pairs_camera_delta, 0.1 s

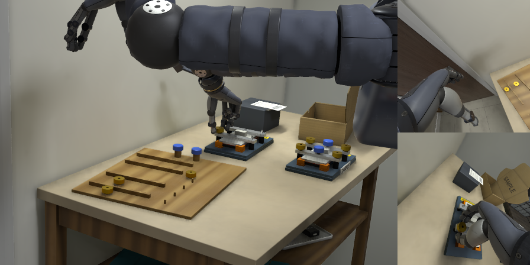R 58 -15 1853, -6 96 29, 65 -18 74, 35, tips 15 22 125, 23 72 126, 7 72 125, -10 40 66, -21 39 59. L -177 -162 1262, -6 96 29, 95 14 -28, 96, tips 15 12 123, 21 -106 124, 4 -106 125, -13 -107 122, -28 -104 102. Base. Camera 578, 6 -96 -29

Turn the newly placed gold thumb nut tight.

R: position x=+0 y=+0 z=+0 rotation rx=+0.7 ry=-9.2 rz=-2.5 grip=+1 thumb thumb_x=+0 thumb_y=-1 thumb_z=+0 index index_x=+0 index_y=+0 index_z=+0 middle middle_x=+0 middle_y=+1 middle_z=+0 ring ring_x=+0 ring_y=+0 ring_z=+0 little little_x=+0 little_y=+0 little_z=+0 | L: position x=+0 y=+0 z=+0
